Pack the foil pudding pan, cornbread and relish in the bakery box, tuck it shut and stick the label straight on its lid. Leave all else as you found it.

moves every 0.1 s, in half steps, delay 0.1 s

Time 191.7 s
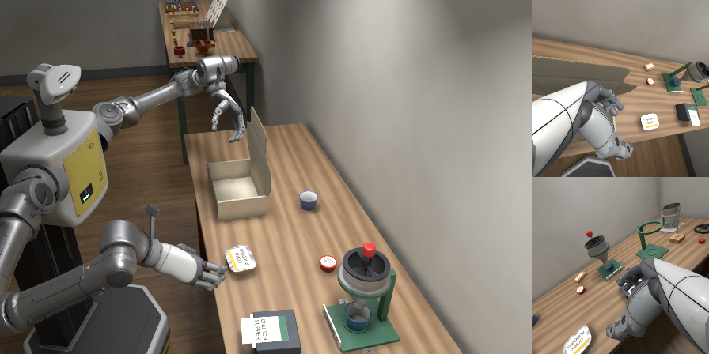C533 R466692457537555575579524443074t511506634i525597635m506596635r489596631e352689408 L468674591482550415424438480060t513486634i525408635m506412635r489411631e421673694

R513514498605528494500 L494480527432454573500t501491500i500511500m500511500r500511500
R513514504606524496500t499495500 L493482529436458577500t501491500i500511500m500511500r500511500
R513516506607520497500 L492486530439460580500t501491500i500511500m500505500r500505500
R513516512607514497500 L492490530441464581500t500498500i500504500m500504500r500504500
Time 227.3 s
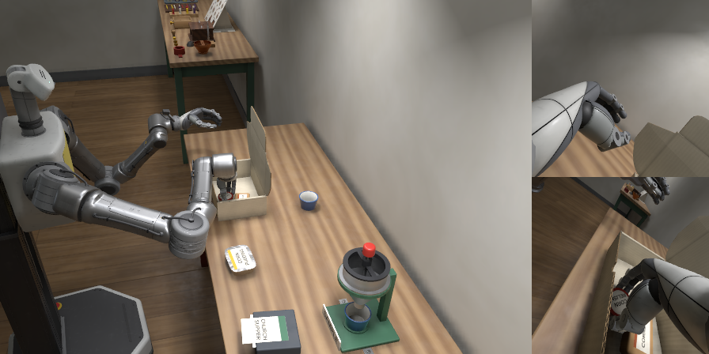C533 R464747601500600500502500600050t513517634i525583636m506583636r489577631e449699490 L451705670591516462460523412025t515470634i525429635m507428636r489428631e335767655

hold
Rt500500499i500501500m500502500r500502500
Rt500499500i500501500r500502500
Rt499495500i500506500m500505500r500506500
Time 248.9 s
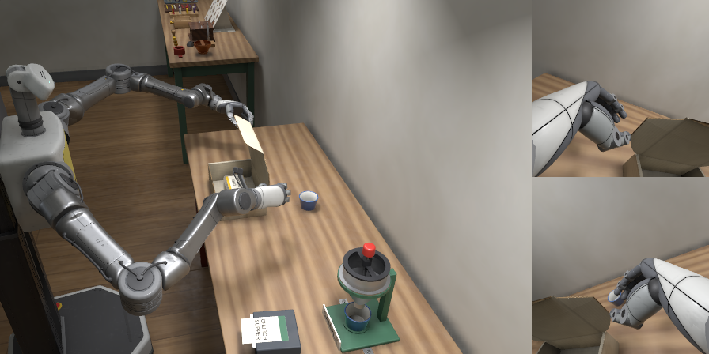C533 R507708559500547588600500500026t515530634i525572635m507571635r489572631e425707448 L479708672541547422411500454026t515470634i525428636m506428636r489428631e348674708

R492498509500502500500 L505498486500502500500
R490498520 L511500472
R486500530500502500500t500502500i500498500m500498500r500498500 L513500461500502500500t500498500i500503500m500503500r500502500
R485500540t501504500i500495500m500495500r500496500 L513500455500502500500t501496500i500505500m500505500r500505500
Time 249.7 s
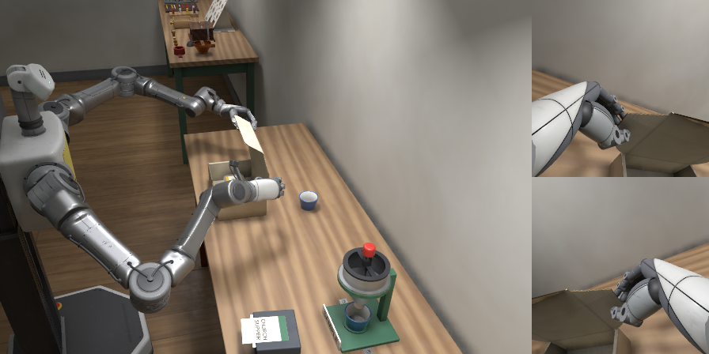C533 R504709569502547588600501497016t516534634i525567635m507566635r489568631e429714456 L484709661539548422411500455016t516466634i525434636m506435636r489433631e354677705

R496498507t500503500i500495500m500495500r500496500 L498498490t501496501i500506500m500506500r500505500e510502495
R497498503t501503500i500495500m500495500r500495500 L497500495t501496501i500506500m500506500r500505500e504502498
Rt501503501i500494500m500495500r500495500 Lt501495500i500506500m500505500r500505500e504500498
Rt501503501i500494500m500495500r500495500 Lt500497499i500502499m500501499r500506500
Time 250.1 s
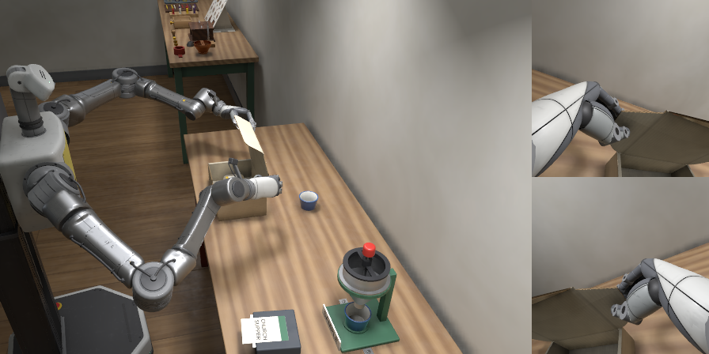C533 R503709572502547588600500497007t516537634i525561636m507560636r489563631e429715457 L484708659540547421411500455004t516462635i525441636m506442636r489439632e354678705

Rt501504500m500498499r500495500 Lt501492497i499503498m500502498r500502499
Rt500502499i500498499m500498499r500499500 Lt501486495i499505497m500503498r500503499
Rt501508497i499497498m500497498r500499499 Lt502484494i499505497m500504498r500504498
Rt501513496i498494497m499496498r500498499 Lt501485495i499506498r500504498
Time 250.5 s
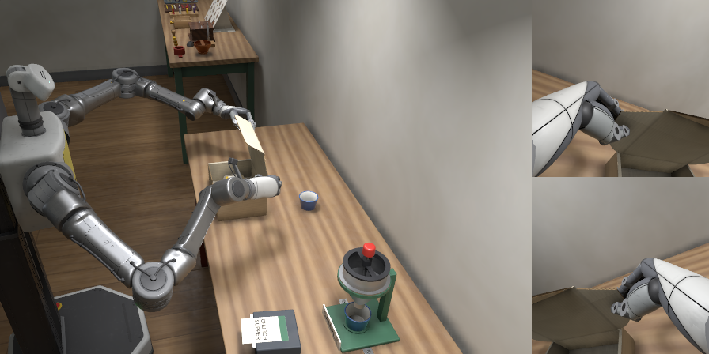C533 R503708572502547588600500497001t517539635i525555636m507557636r489559632e429715457 L484709658540547421411500455000t517460634i525445635m507443635r489441632e354678705

Rt501515495i498493497m499495498 Lt501486495m499505498
Rt501514495 Lt501486496
R496498499501502499500t501513495r500497499 L496498496t501486495r500503499
R491500498504510498500t501513495i499493497 L491500495497492500500t501486495m500504498r500502499
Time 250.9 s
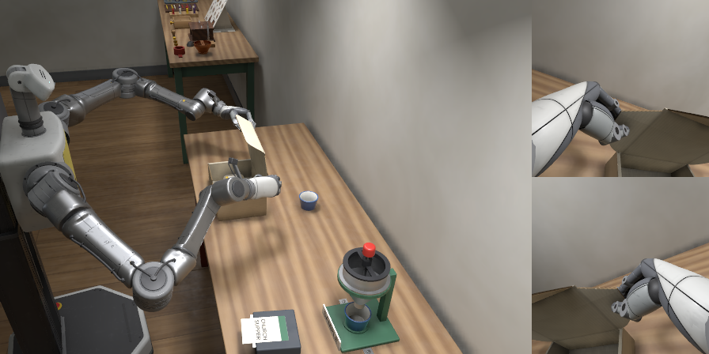C533 R503708572502547588600500497000t517541634i524555635m506557636r489559632e429715458 L484709658540547421410500455000t517460634i525446635m506444635r489442631e354678705

R483500498506518500500t501513495m500495497 L484502491494484497500t501486495
R475502501510528501500t501513496 L477502490490472493500t501486495
R469502502514536499500t500513496m500495498 L472502486488464492500t501486495
R466502505515540498500t500514496i498494498e478586558 L472504483487458491500t501487495i498506497e483638471
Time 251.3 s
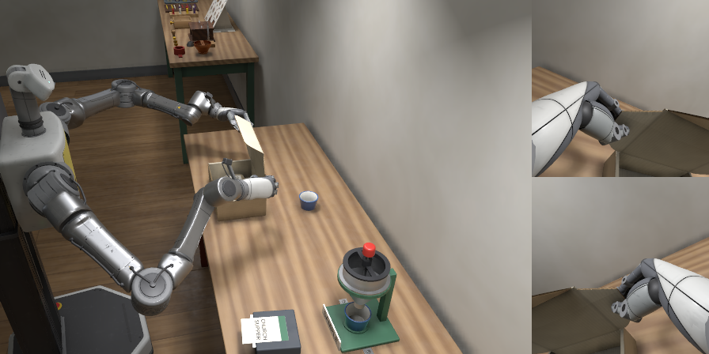C533 R501709571513543589599500485000t517541634i525555635m506557635r488559631e427724460 L482709657549544425416500446000t517459634i525446635m507444635r489441631e350694706

R465502509515542498500t500514495e483580570 L473502479487456491500t501487496
R467502513515544498500t500513496e486574584 L475502474487456491500t501487496
R468502517513544498500t500513495 L476502473487456491500t500487496
R467502522513544498500t500513495 L477502469488456489500t500487496
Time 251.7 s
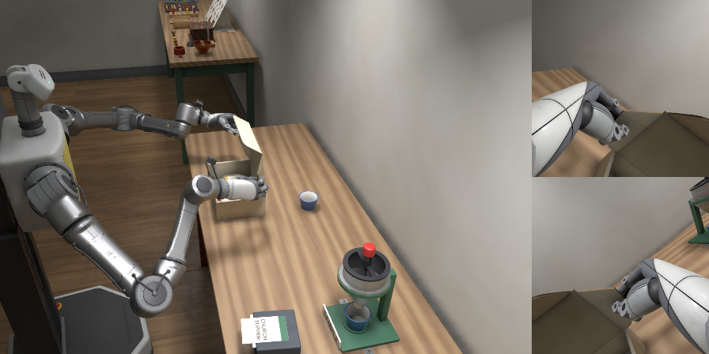C533 R496709571541534585590501456000t517541634i524555635m507557636r488560632e422741473 L477709655573535441437499422000t517459634i524445635m507443635r489441631e348719699

R466502526511544497500t500513495 L481502464490458491500t500488496i499507497
R466502529511540497500t500512496 L481504461491460492500t500488496
R466504532511534497500t499512496e491526591 L482506457491464492500t500488496r500501500e537552431
R463510532511526497500t499512496e490520571 L481508456491474492500t500488496e528542442
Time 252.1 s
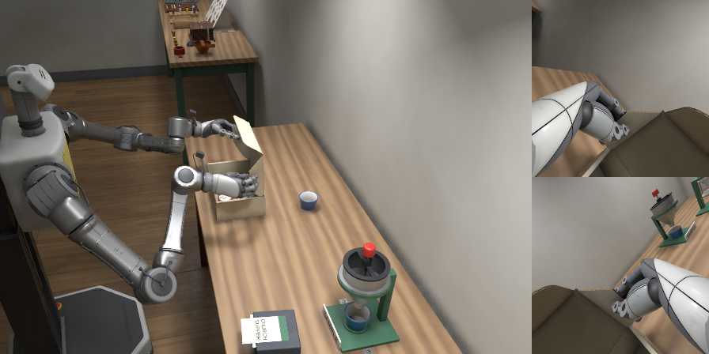C533 R490709575566526570572504431000t517542634i524556635m507557636r489558631e420751494 L474709650589527464464496407000t517459634i525445635m507443635r489442631e353735685

R462514530510518498500t499513496 L479514454493484493500t500488496i498508497e516542447
R462520528508508500500t499513496 L476522457494492495500t500487496r500501500e500552446
R463528520507502498500t499513495 L475528464496498496500t500488496i498508497e483554450
R465536509t499514495 L472536472497502497500t500488496m499507497r500502499
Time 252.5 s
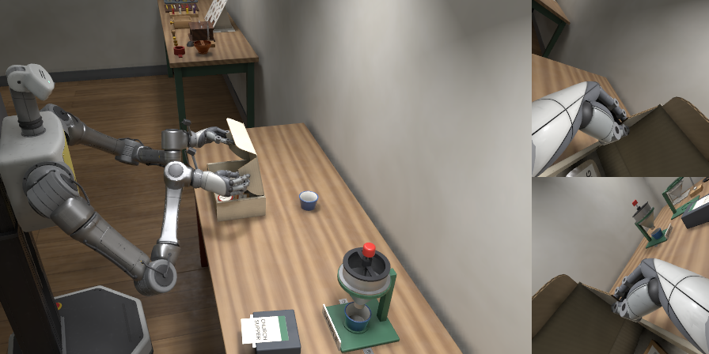C533 R483712580576520561561508421000t517540634i524556636m507557636r489557631e416756505 L469712643595520477478493403000t517459634i525443635m507442636r489442631e356745674

R469540502503496500500t499513495m499492496 L473540479496504499500t500488496m499509496
R473540497t499513496 L475542489t500488496m499510495
R478536494t499513496 L480538493499506501500t500488496r500501499e461528489
R487526494500496503500t499513496i498489496 L484528497t500488496i498512495e471526485
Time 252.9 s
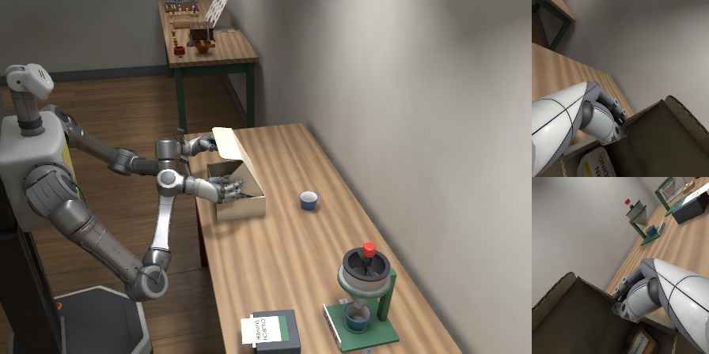C533 R477719580577517561561509421002t517541634i525558636m506559637r489557631e409761502 L463719641596518477478491403003t517459634i525441636m506440637r489442631e349753669

R493516496t499512496 L491516498t499488496i498513494e481520485
R496508499t499512496i498490496 L496508496t499489496i497513495
Rt499512496 L498504496499504501500t499488496i497512495
Rt499512496 Lt499488496r500500501
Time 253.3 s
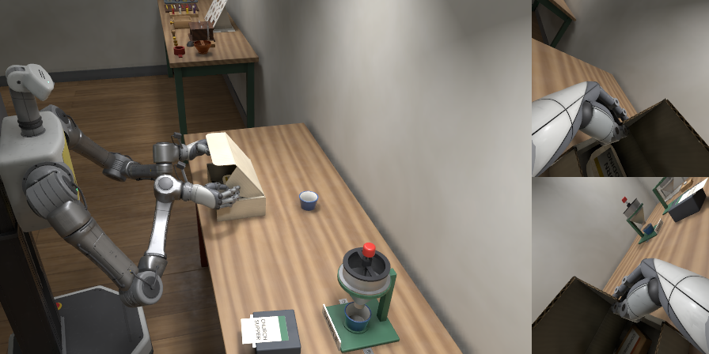C533 R475723578576518562561509422001t517541634i525557636m506559636r489557631e406762499 L461723641595518476477491403002t517460634i526442635m506441636r489442631e345757666

Rt499512496 Lt499488496
Rt498512496 Lt500492498i498508497m500506497r500499500
Rt498512496 Lt500498500i499502500m500501500r500500499
Rt498512496 Lt500501500i500499500m500499500
Rt498512496 Lr500499500
Rt498512496 Lt500500499i500499499m500499499
Rt498512496 Lt500501500r500498500
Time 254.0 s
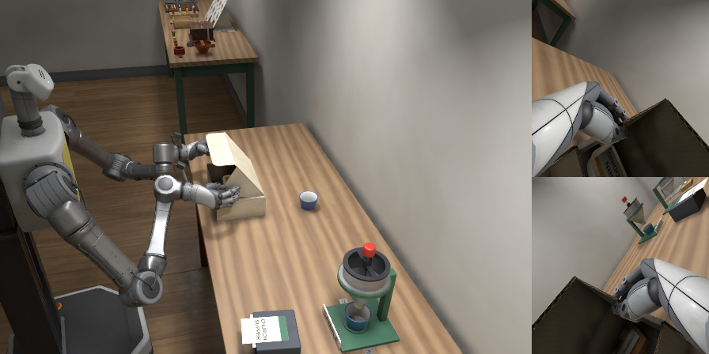C533 R475723578576518562562509422001t517541634i525557636m506559636r489557631e406762499 L461723641595518475477491403006t516462634i526440636m507439636r489442631e344757666

Rt498512496 Lt499504500i499497500m500496500r500496500
Rt498512496 Lt499507500i500491499m499491499r500491500
Rt498512496 Lt498509500i500486499m499487499r500489500
Rt498512496 Li499490499m500492499r500491501
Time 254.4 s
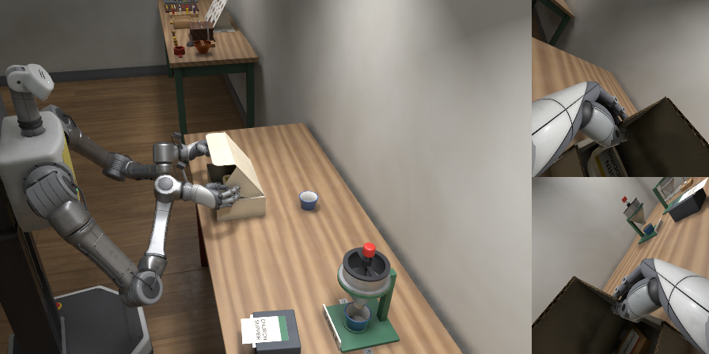C533 R475723578576518562562509422001t517541634i525557636m506559636r489557631e406762499 L461723640595518474476491403017t516467634i525434635m506433635r489435631e344757667

Rt498512496 Lt500503500i499496500m500498500
Rt498512496
Rt498512496 Lt500499500i500502501
Rt498512496m500491495
Rt498512496
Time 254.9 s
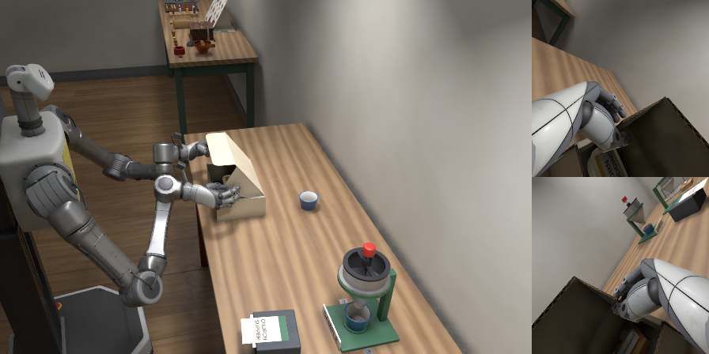C533 R475723578576518562562509422001t517540634i525557636m506559636r489557631e406762499 L461723640595518474476491403027t515471634i525428635m506428635r489428632e344757667

Rt497512496
Rt497512496 L497498500
Rt497512496m499492496 L490498502500502500500
Rt497512496 L482498502499504501500
Rt497512496 L466496505497508503500
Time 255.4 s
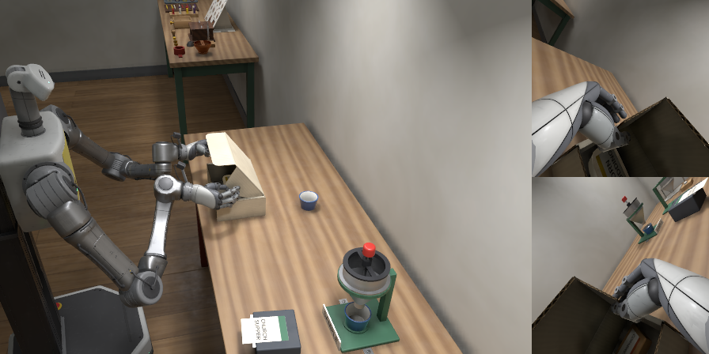C533 R475723578576518562562509422001t517540634i525557636m507558636r489557631e406762499 L460723640595519474475491404026t515470634i525429636m506428635r489428632e344757667

Rt497512496 L458492511500512506500
Rt497512496 L460480521509518508500e464470561
Rt497512496 L469462529519522509500e475442585
Rt497512496 L483440533533526511500e489410603
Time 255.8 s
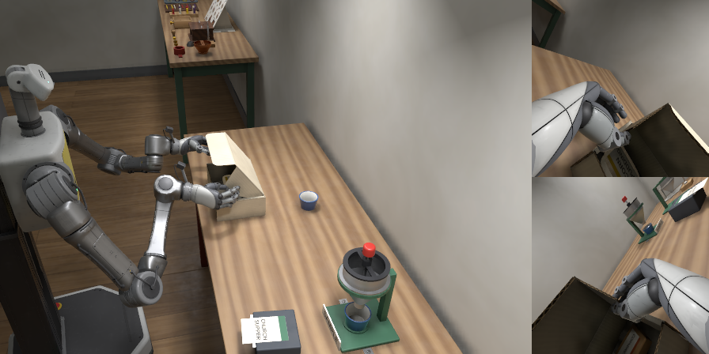C533 R475723578576518562562509422001t517540634i525557636m507558636r489557631e406762499 L452721643590524465465493406026t515470634i525429636m506428635r489428632e337755674

Rt497512496 L496426531543530515500t500503500i500497500m501498500r500497500e503382607
Rt497512496 L505416518548534516500t499506500i500494500m501494500r500494500e517366598
Rt497512496 L511414502548534516500t499509500i500491500m500491500r500491500e527360581
Rt497512496m499491496 L519412488548534516500t498510500i500489500m500489500r500489500e539356562
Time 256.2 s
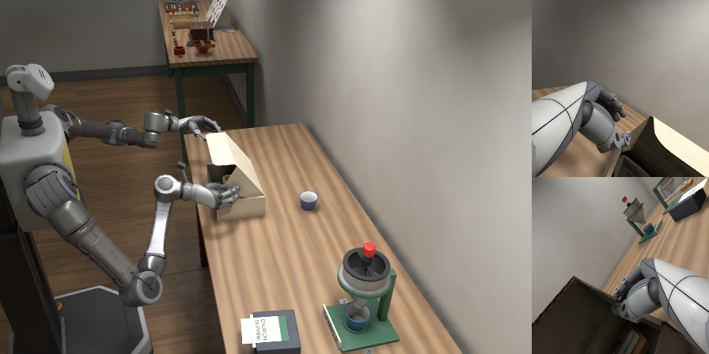C533 R475723578576518562562509422001t517540634i525557636m507558636r489557631e406762499 L452706648578545456445516418033t515474634i525425636m507424635r488424632e337732696

Rt497512496 L522412479548534516500t498509500i500490500m500491500r500490500e545356543
Rt497512497 L523414472549532514500m500494500e548362527
Rt497512496 L522422461549532514500
Rt497512496 L524442443546532515500
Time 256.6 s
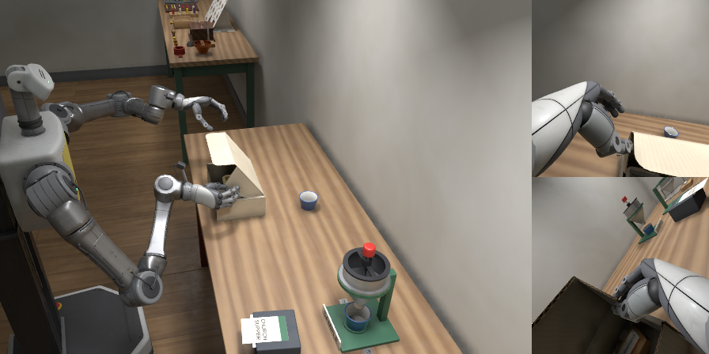C533 R475723578576518562561509422001t517540634i525557636m507558636r489557631e406762499 L456690644561568460425534443054t513484634i525414636m507414635r488413632e346702706

Rt497512496 L526464424543530515500
Rt497512496 L526486405542528513500
Rt497512496 L525502391540528512500e593446447
Rt497512496 L524508387540528512500e590448438
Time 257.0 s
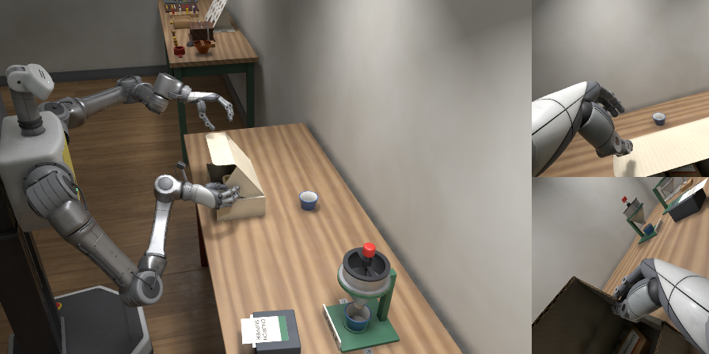C533 R475723578576518562561509422001t517540634i525557636m507558636r489557631e406762500 L461685627545585473412538473055t513484634i525413636m507413635r488412632e361684701

Rt497512496 L522506388540528512500e588448432
Rt497512496 L521506395536526511500e581452425
Rt497512496m499491495 L518506408532522510500e566456433
Rt497512496i499492497 L512504436522514506500
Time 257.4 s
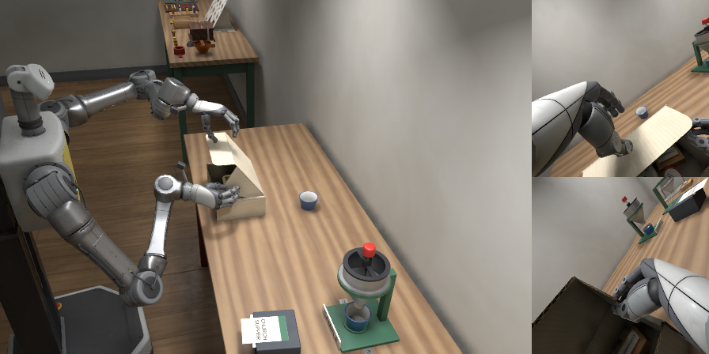C533 R475723578576518562562509422001t517540634i525557636m507558636r489557631e406762500 L466687605534594491406534501055t513484634i525413636m507413635r488412632e379672687

Rt497512496 L506500463513508504500
Rt497513496 L499500486
Rt497513496 L498498496500502500500
Rt497513496
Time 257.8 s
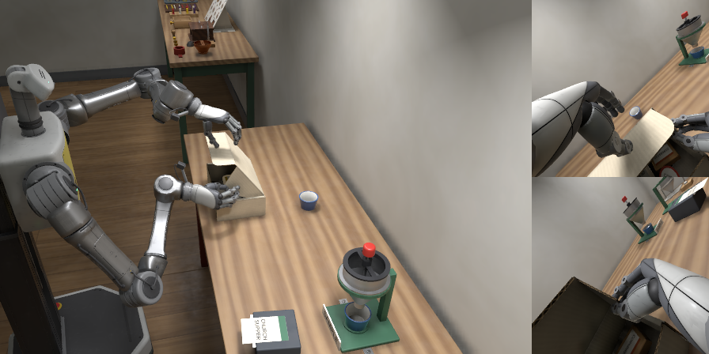C533 R475723578576518562562509422001t517540634i526556636m506558636r489557631e406762500 L467688598531595498405531509055t513484634i525413636m507413635r488412632e386667679

Rt497512496
Rt497512496m500492496 L496500502
Rt497513496 L494506500500496500500
Rt497513496 L494514500500490500500
Rt497512496 L493526499500484500500
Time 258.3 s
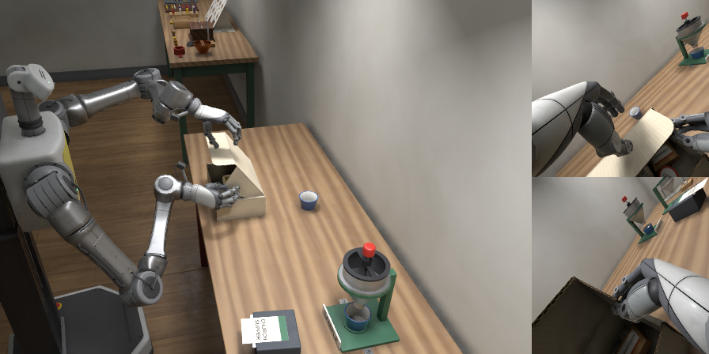C533 R475723578576518562562509422001t517540634i526556636m507558636r489557631e406762500 L467688598531595498405531508055t513484634i525413636m507413635r488412632e386668679

Rt497512496 L493536502500480503500
Rt497512496 L499540504500480506500
Rt497513496 L506540505500482508500t500501500
Rt497512496 L513540506499482513500
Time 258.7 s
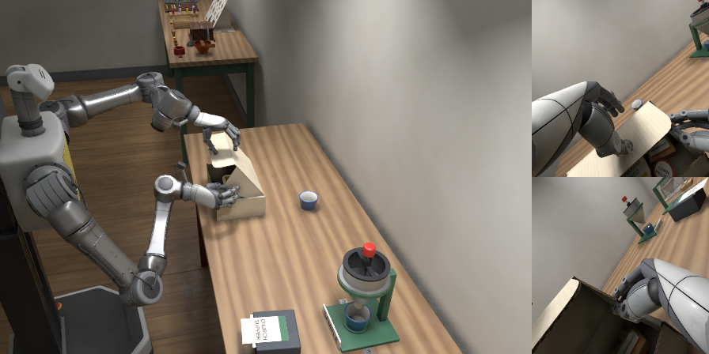C533 R475723578576518562562509422001t517540634i526556636m507558636r489557631e406762500 L466695599529596501404529496055t513484634i525413636m506413635r488412632e389671676

Rt497512496 L516538506498484517500
Rt497512496 L517532508498490520500t500501500
Rt497512496 L520528507496494523500
Rt497513496 L520526507496496526500t500501500e513494479
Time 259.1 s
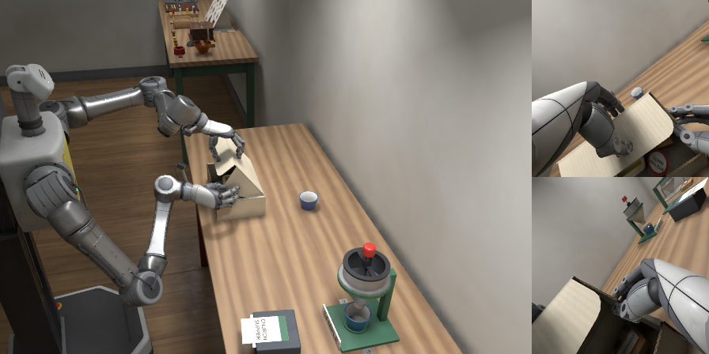C533 R475723578576518562562509422001t517540634i526556636m507558636r489557631e406762500 L469704600516599503403517485055t513485634i525413636m507413635r488412632e392673672

Rt498508497i498495498m500495497 L519522506497500524500
Rt499502500i500499500m500499500 L514516505497500519500
Rt500499500i500501500m500501500 L507512504498500511500t500499500
Rr500501500 L503506503t500494500i500502500m500501500r500504500
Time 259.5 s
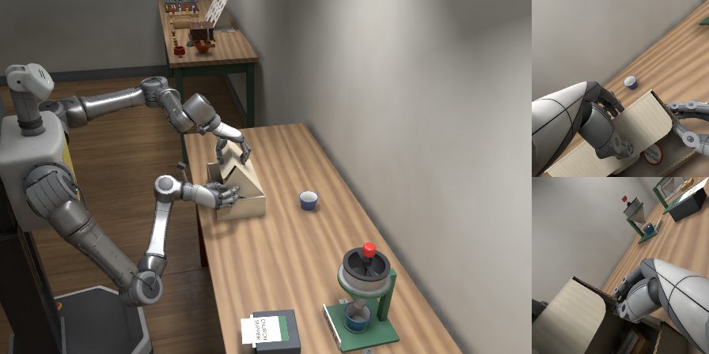C533 R475723578576518562562509422002t517539634i526557636m507558636r489557631e406762499 L473708601498600500401498483059t512488634i525413636m507413635r488412632e395672668

R499498501500498500500t500499500i500501500m500501500r500502500 Lt501490500i500505500m500502500r500506500
Lt501490500
Rt499496500i500504500m500504500r500504500 Lt501491500
Rt499493499i501513500m500510499r500509500 Lt500493500
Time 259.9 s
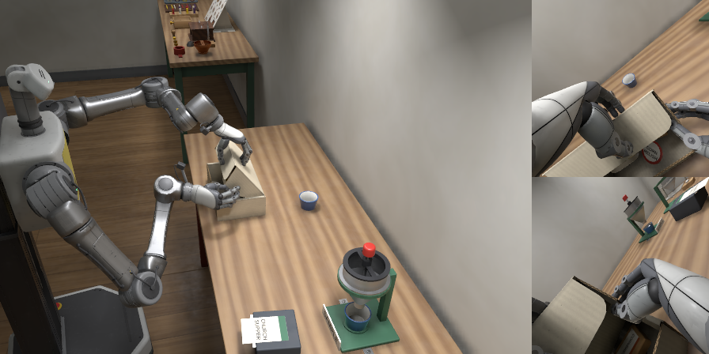C533 R475723578575518563562509422005t516538635i526559636m507560636r489558631e406762499 L473709601496600500401496484056t512487634i525414636m506414635r488418632e395672667

Rt498490500i499516499m499513499r500510500 Lt500493500
Rt499493500i499510499m500509499r500510501 Lt500494500i500503500
Rt500497500i499503499m500503500 Lt500495500i500502500
Rt500501500i499499500r500504501 Lt500497499i500501499m500499500
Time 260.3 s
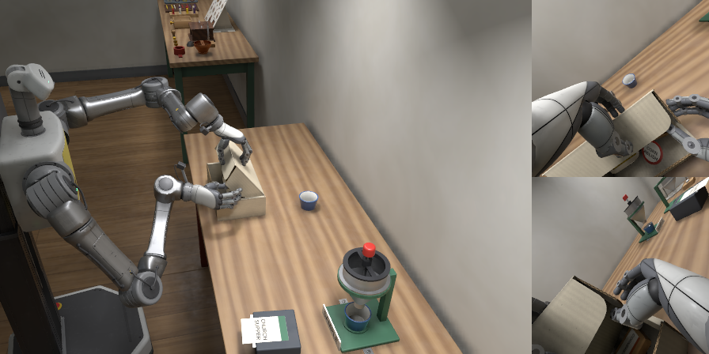C533 R475723578575518563563509423027t515529634i526573635m506572635r489569631e406762499 L473709601496600500401496484056t513486634i525414636m507414635r488418632e395672667

Lt500498499
Rr500501500
R496498499
R491498495501498501500 Lt500495500m500501500
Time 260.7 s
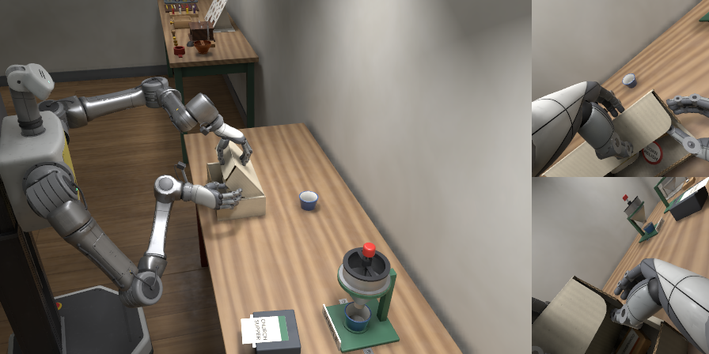C533 R475723578575518563563509423026t515529634i525572635m507572635r488572632e406762499 L473709601496600500401496484058t512488634i525414635m507414635r488418632e395672667

R478498486500492503500e494502476 Lt500493500i500502500
R466498475502488504500e489502461 Lt500493500
R464494465502488504500e485502451 L497500500t500493500
R469490456502488504500e482498446 L494502500501500496500t500495500
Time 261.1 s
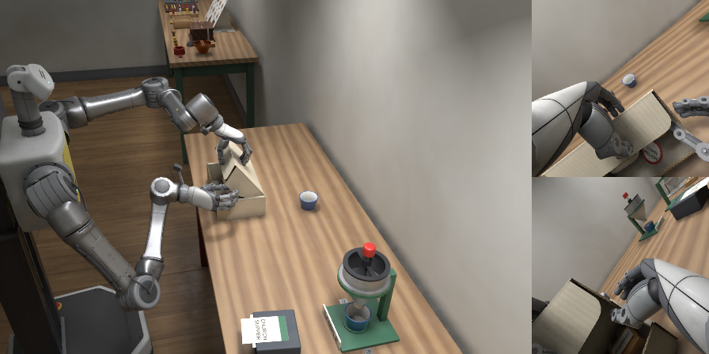C533 R471723576572519567566511426026t515530634i525572635m507572635r488572631e405763494 L473709601496600500401496484057t512487634i525414635m507414635r488418632e395672667

R482484446e486492441 L490510499502500489500t500496500
R495478437e491488438 L481520497505500480500t500497500r500501500
R505476432499498499500e492482434 L471528496506500473500i499501500
R513482428496498496500e489476423 L469534496508500467500t500498500
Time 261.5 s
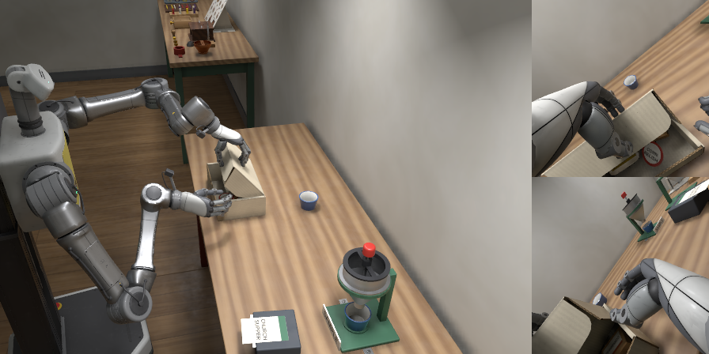C533 R467720564568520571570513430026t515530634i525572635m507572635r488572631e401761482 L472710601504600501401504483056t512487634i525414635m507414635r488418632e394674669

R525496421491498492500e476466398 L470540495508500464500
R539508414486496485500e462454380 L470542495508500464500
R549516410483492480500e449446377 L473542494508500464500t500496500
R550522408481492480500e434460400 L476544494509502466500t500495500
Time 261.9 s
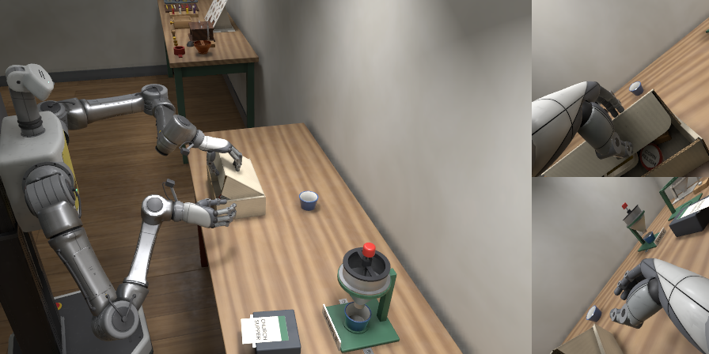C533 R472719548567521571572505431026t515530634i525572635m507572635r488572631e396754461 L467718600528596507406529484057t512487634i524414635m507414635r489419632e391683673

R542520406478492480500e425470422 L480540495506502473500t500495500i500502500
R527516401475494480500e425464425 L483532498502502483500t500496500i500501500
R507512396472496480500e416470435 L486520501496500499500t500499500i500501500
R491508393469498480500e407476448 L490512502492500515500t500500499i500501500m500501500r500499500
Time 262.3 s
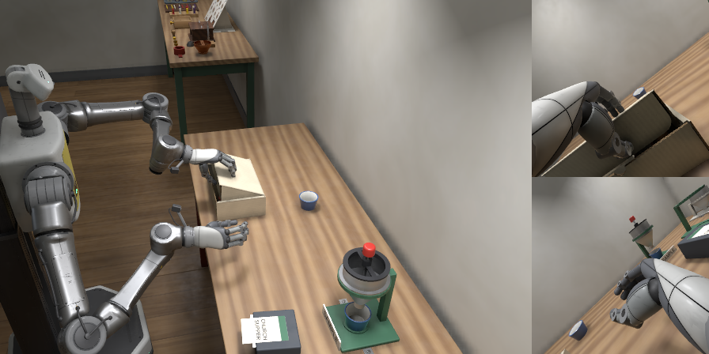C533 R481723527565523572576483437026t515530634i525572635m507572635r488572631e382745440 L463725599546588511413547486058t512488634i524413635m507413635r488418632e389693674

R483504390466498481500 L492506503491502522500t500500499i500499500m500501500
R480504391465498482500 L492504503491502525500t500501500m499500500r500499500
R481504392467500483500 L490504502493500526500t500501501i500499500m499500500r500499500
R483504393467500483500e417498493 L492504500496500526500t500503501i500497500m500499500r500497500
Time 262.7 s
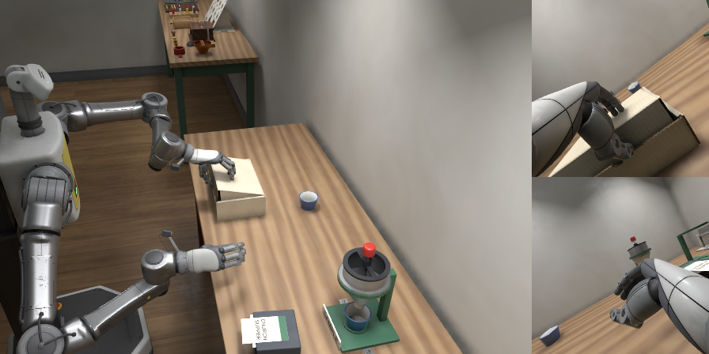C533 R479725504567531568574459446026t515530634i525572635m507572635r488572631e361738429 L462727599534594506408535485063t512490633i524412635m507411635r488417632e389692675

R486500393464498484500e428508502 L487508499497500524500t499506500i500492500m500494500r500491500
R489496393461498484500e440516513 L486514498495500520500t499508500i500490500m500490500r500485500e505488497
R490494391460498485500e454524521 L486516498498500514500t499509500i500489501m500488500r500483500
R490494391458498487500e467532527 L486518498498500509500t498510500i500490500m500486499r500485499
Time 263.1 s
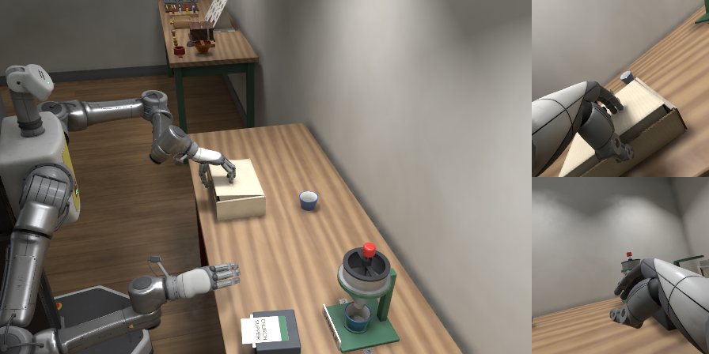C533 R476726480570541559568438462026t515530634i525572635m507572635r488572631e346738428 L459729598518598503403518484075t511495634i524404635m506403635r488408632e389689675

R491494393458498487500e483534528 L487520499499500504500t499509500i500491500m500484499r500489499
R494498393458498487500e499532526 L492518500m500487499
R493494397458498487500e508524518 Li501496500
R491492403461498487500e513514512 L497504500m500502501
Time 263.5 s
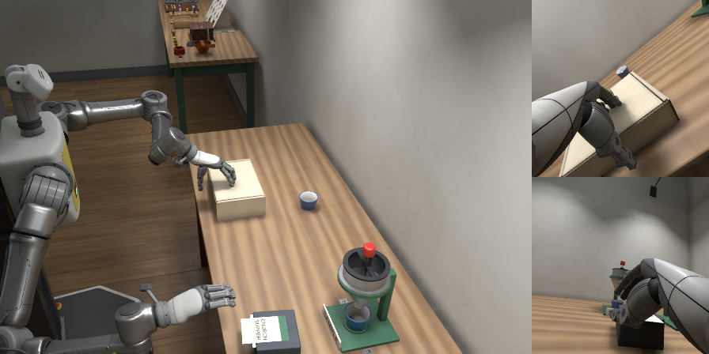C533 R475726456574550546562423485026t515530634i525572635m507572635r488572631e341744434 L457733598514599503402515484101t509506634i524392635m506385634r488392631e389690675

R492494425471498490500e514506505 Lm500507501
R495496452481500494500e513502501 Lm500508501
R499496477490502496500 Li500499500m500507501
Lm500507501
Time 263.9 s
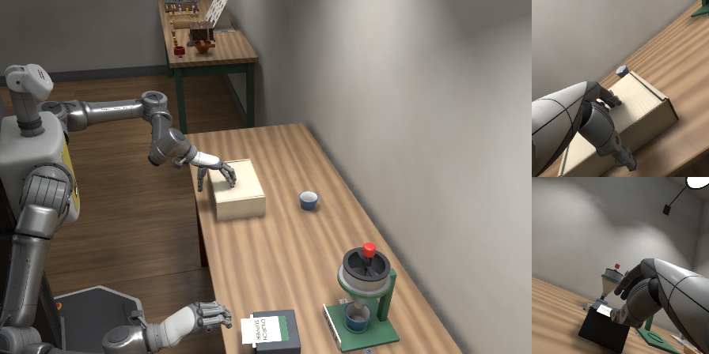C533 R474725439577554535556417504026t515530634i525572635m507572635r488572631e343746435 L457733598514599503402515484102t509507634i525391636m506386634r488391631e389690675

R499498501500500500500 Lm500508501
hold
Lm500508502
Li500501500m500508502
R496496502
R497496503 Lm500509501
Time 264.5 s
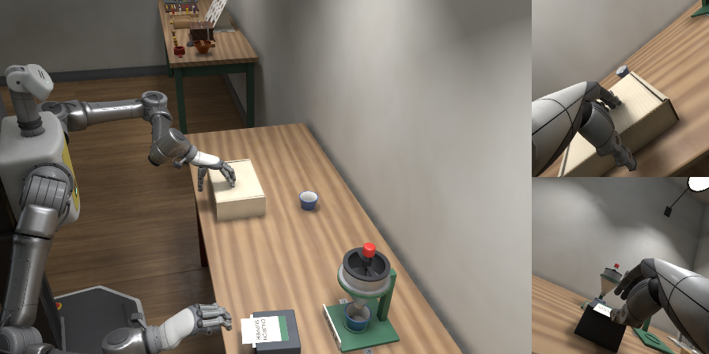C533 R474725438577554534555417505026t515530634i525572635m507572635r488572631e343746435 L457733598515599503402515484101t509507634i525391636m506389635r488391631e389690675

hold
hold
R499498501 Lm500509501
R503502503 L496498502
R507508504 L495490503m500509501
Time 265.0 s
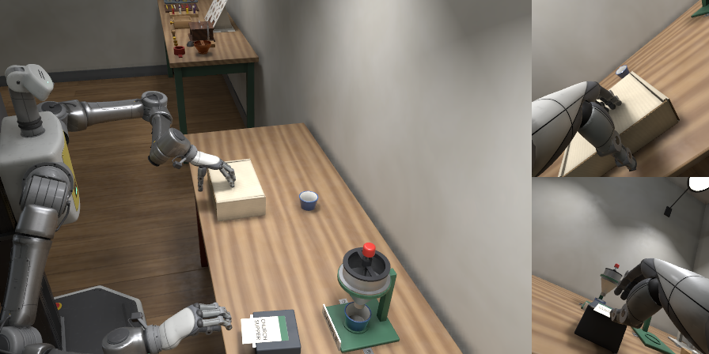C533 R474725438577554534555417505026t515530634i525572635m507572635r488572631e343746435 L457733598515599503402515484100t509507634i525391636m507391635r488391631e389690675

R516518506 L495476506
R524526506 L496462510m500500499
R532530507 L497456516500504503500m500494499
R533530508 L497458524502510504500m500493499
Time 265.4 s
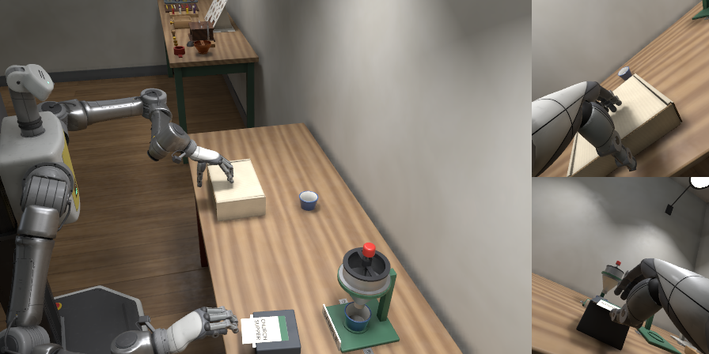C533 R479730439577554534555417505026t515530634i525572635m507572635r488572631e347748437 L456728599514599502402514484096t509507634i525391636m506398636r488391631e389688676

R532522507 L498466536502518504500m500495500
R530512505t500502500i500499500m500498500r500498500 L498476547502524507500
R529504504t501505500i500496500m500495500r500495500 L500482554502530510500
R524500503499502501500t501505500r500495500 L500486557503534511500
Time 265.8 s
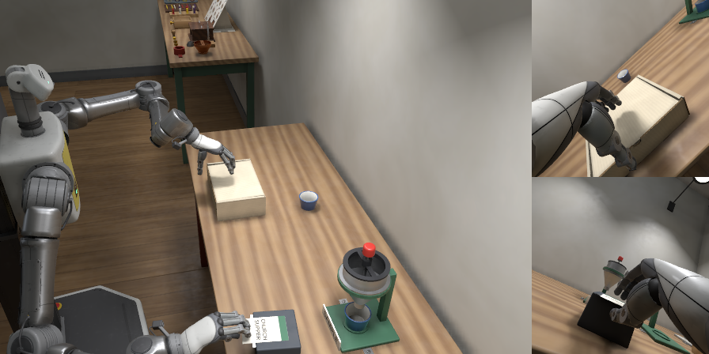C533 R486735441577554534555417505024t515530634i525571635m507571635r489571631e354751440 L456722607509600503400509499099t509507634i525391636m507392635r488391631e383682683

R514498502t501505500i500496500m500495500r500495500e512494495 L502488558503536511500e458468540
R506498503t501504500i500496500m500495500r500495500e513504506 L502488558503534511500e462466533
Rt501504500i500496500m500495500r500495500e512508508 L500488557502534510500e466470529
R500498500t501504500i500495500m500495500r500494500 L502490558502534510500
